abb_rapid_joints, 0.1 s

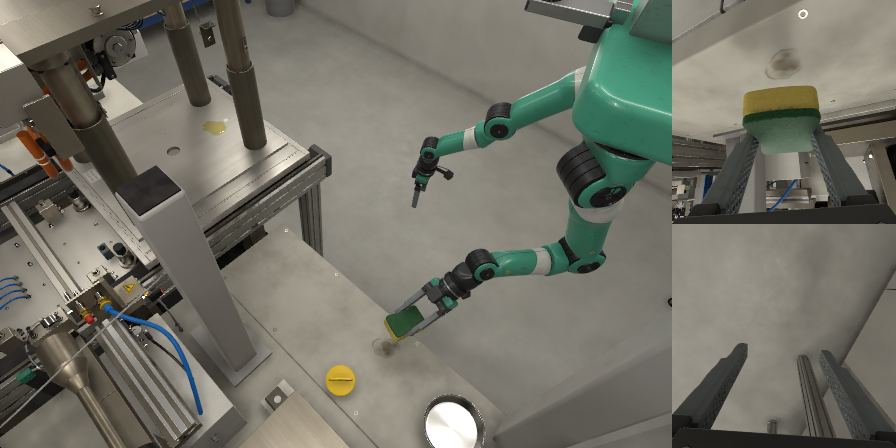R joints -9 35 20 0 -55 9, 370 -144 758, 0 0 -100, 0 100 0, 80. L joints 34 -28 121 -19 -47 26, 209 414 928, 45 60 -66, -80 60 0, 53. Torso joints 397. Base. Camera 164 881 1946, 28 -52 -81, -88 -48 0
T_ROB_R: MoveAbsJ [-8.5,35.2,19.6,0.0,-54.9,8.5], vmax, fine, tool0;
T_ROB_R: g_MoveTo 80.0;
T_ROB_L: MoveAbsJ [34.5,-28.5,121.4,-19.1,-47.5,26.0], vmax, fine, tool0;
T_ROB_L: g_MoveTo 53.0;
Set_torso [397.1];
Set_base [0.0,0.0,0.0];

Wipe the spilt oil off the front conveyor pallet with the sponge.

T_ROB_R: MoveAbsJ [-8.6,35.4,19.2,0.0,-54.5,8.6], vmax, fine, tool0;
T_ROB_L: MoveAbsJ [34.5,-30.4,123.1,-22.7,-48.8,31.1], vmax, fine, tool0;
T_ROB_L: g_MoveTo 51.6;
Set_base [0.1,-0.1,0.0];
